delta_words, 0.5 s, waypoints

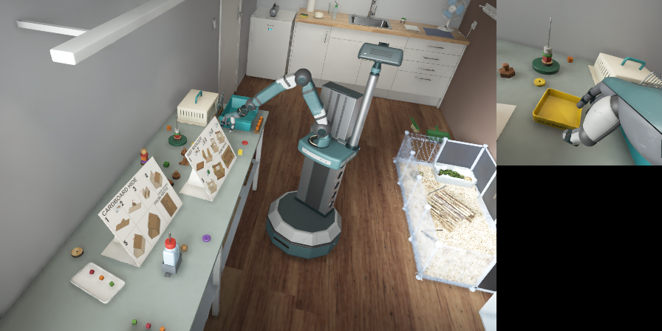R -51 1189 1951, -24 93 -29, -78 -1 63, 31, tips 15 15 124, 15 79 125, 7 44 74. Base. Camera 2074, 5 60 80, 100 -8 0

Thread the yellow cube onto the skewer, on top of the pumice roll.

R right 133 down 34 near 121 tipnear 1 ccw 10 open 1t500500500i500500500m500500500 B500500500
